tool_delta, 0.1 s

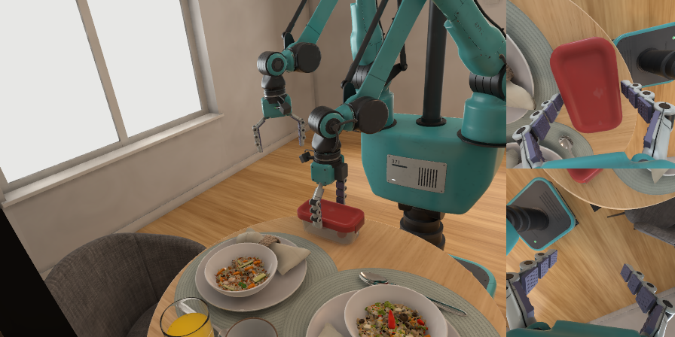R 32 402 1022, 0 100 0, -100 0 -6, 116. L 133 518 801, -1 100 1, 65 0 76, 108. Camera 1328, -6 41 91, 99 14 0

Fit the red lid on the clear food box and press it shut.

R500500500 L500500483500498500500
